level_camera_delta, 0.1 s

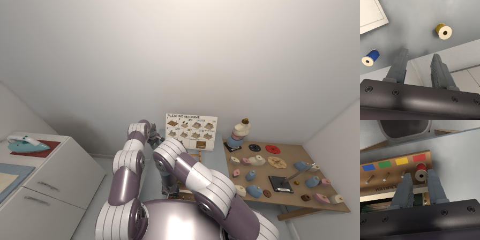R -51 843 216, -1 100 1, -99 -1 10, 29. L -204 846 572, 1 100 0, -58 0 -81, 43. Base. Camera 916, 0 69 72, 100 0 0

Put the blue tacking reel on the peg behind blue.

R529480496500500500500 L500500500500500500500 B500500500
